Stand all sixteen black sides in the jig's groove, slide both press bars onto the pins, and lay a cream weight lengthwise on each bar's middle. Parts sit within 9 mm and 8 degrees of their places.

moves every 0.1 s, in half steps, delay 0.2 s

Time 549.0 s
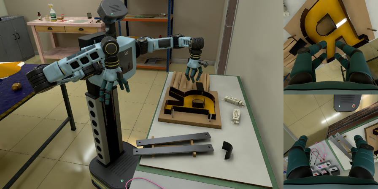C530 R473616453500600500563500577112t519434631i519566631m481566631r481434631e403588439 L581643541500600500423500436019t519518632i519483631m481482631r481518631e567606614

B499502497
B494509488
B488520474
B481531459
B476541447
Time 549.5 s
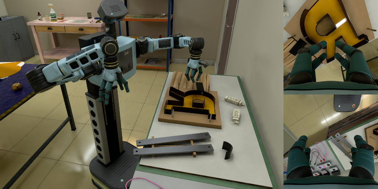C530 R471616454500600501565500576112t519434631i519566631m481566631r481434631e399588446 L581643540500600501422500438019t519518632i519483631m481482631r481518631e570605615

B472548438
B470553431
B469555428
B469555428
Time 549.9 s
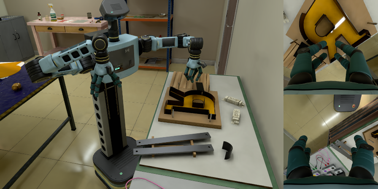C530 R457615475500600500577500564112t519434631i519566631m481566631r481434631e384588479 L580643541500600500412500452019t519518632i519483631m481482631r481518631e582606615

B470552432
B473547438
B477539448
B482530460
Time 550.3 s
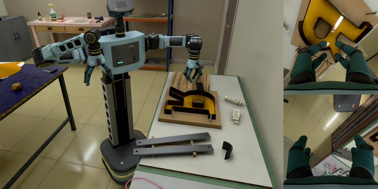C530 R445615501500600500589500546112t519434631i519566631m481566631r481434631e375588520 L580643540500600501404500471019t519518632i519483631m481482631r481518631e596606612

B488520474
B495509488
hold
hold
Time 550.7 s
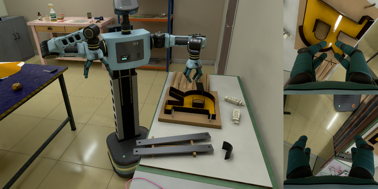C530 R442615516500600500593500536112t519434631i519566631m481566631r481434631e374588538 L580643540500600500402500482019t519518632i519483631m481482631r481518631e602606610

hold
hold
hold
hold
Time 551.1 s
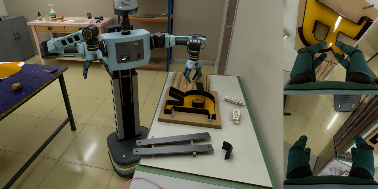C530 R441616514500600500593500536112t519434631i519566631m481566631r481434631e373588537 L579643539500600501402500482019t519518632i519483631m481482631r481518631e602606610

hold
L498500500
hold
hold
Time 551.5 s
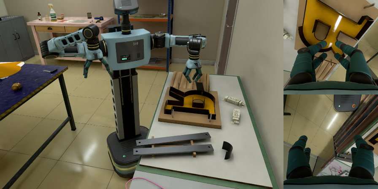C530 R441616515500600500593500536112t519434631i519566631m481566631r481434631e373588537 L579643539500600501402500482019t519518632i519483631m481482631r481518631e602606610

hold
R500502502 L500502502
R500514502e502514498 L500514502e500516498
R500532502e502532498 L500532502e500534498
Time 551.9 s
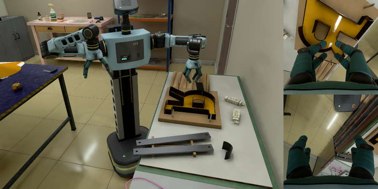C530 R441616515500600500593500536112t519434631i519566631m481566631r481434631e373588537 L579643539500600501402500482019t519518632i519483631m481482631r481518631e602606610

R498550502e500550500 L500550502e500550498
R500564502e500560500 L500564502e500558500
R500570502e498564500 L498568502e500562500
R500564502e500560500 L498562502e500560498
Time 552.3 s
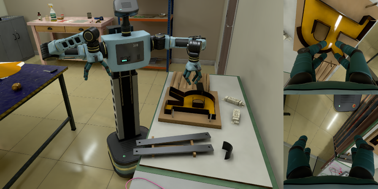C530 R441621515500600500593500536112t519434631i519566631m481566631r481434631e373595537 L579649539500600501402500482019t519518632i519483631m481482631r481518631e602612610

R498558502e500558500 L498558502e500560498
R498550502e502554498 L500550502e500556498
R498536502e504546496 L500536502e500548496
R500520502
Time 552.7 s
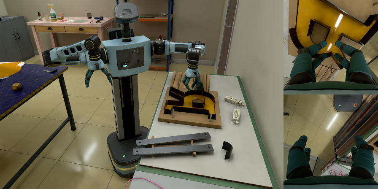C530 R441632515500600500593500536112t519434631i519566631m481566631r481434631e373605537 L579659539500600501402500482019t519518632i519483631m481482631r481518631e602622610

hold
hold
hold
L500500504500498500500t500504500i500495500m500496500r500504500
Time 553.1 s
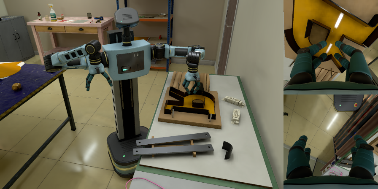C530 R441635515500600500593500536112t519434631i519566631m481566631r481434631e374608537 L579662539500600501402500482019t519518632i519483631m481482631r481518631e602625610

L502500506500494500500t500516500i500484500m500484500r500516500
L504500510500488500500t500520500i500479500m500479500r500521500
L505500514500484500500
L509500518500476500500
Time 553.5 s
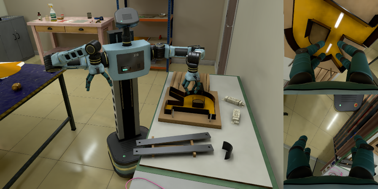C530 R441635515500600500593500536112t519434631i519566631m481566631r481434631e374608537 L579663540500600501402500479044t519531632i519471632m481471632r481529631e602625611

L511500523500470500500
L513500529500464500500
L517500533500458500500
L518500537500452500500
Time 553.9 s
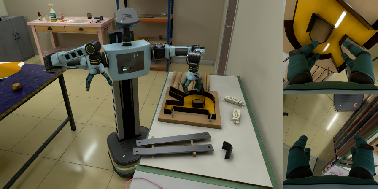C530 R441635515500600500593500536112t519434631i519566631m481566631r481434631e373608537 L581663543500600501407500465061t519538632i519461631m481461631r481538631e603625614

L518500537500450500500
L518500537500450500500
L518500537500450500500
L518498537500450500500
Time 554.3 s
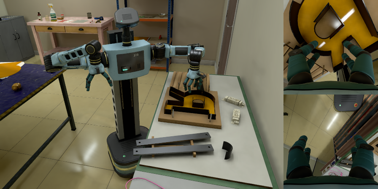C530 R441635515500600500593500536112t519434631i519566631m481566631r481434631e374608537 L584663549500600500420500441061t519539632i519461631m481461631r481539631e603625621

L518498537500450500500
L518498537502452500500
L518500537502452500500
L518500537502450500500
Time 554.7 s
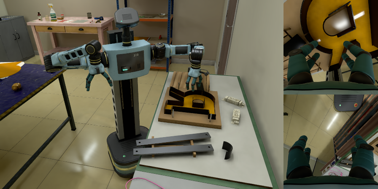C530 R441635515500600500593500536112t519434631i519566631m481566631r481434631e374608537 L587663554500600500439500421061t519539632i519461631m481461631r481539631e603624627

L518500539500450500500
L518500539500450500500
L518500537500450500500
L516500537500450500500
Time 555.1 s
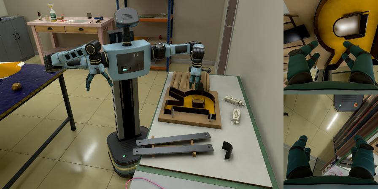C530 R441635515500600500593500536112t519434631i519566631m481566631r481434631e374608537 L590663560499600500464500407061t519539632i519461631m481461631r481539631e602624634

L518498537500450500500
L518498537500450500500
L518498537500450500500
L518500537502450500500
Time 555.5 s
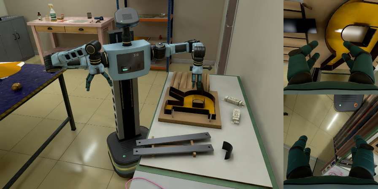C530 R441635515500600500593500536112t519434631i519566631m481566631r481434631e374608537 L593663566499600500491500400061t519539632i519461631m481461631r481539631e601623641

L516500537502450500500
L516500537502452500500
L518500537500452498500
L518498537500450498500e486498537
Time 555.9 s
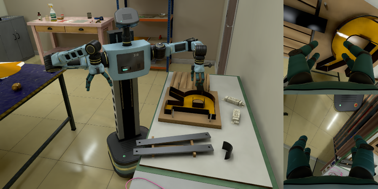C530 R441635515500600500593500536112t519434631i519566631m481566631r481434631e374608537 L596663572499600500519500402061t519539632i519461631m481461631r481539631e599621647

L518498537500450500500e486502533
L518498537500450500500
L518500537500450500500
L518500537500450500500
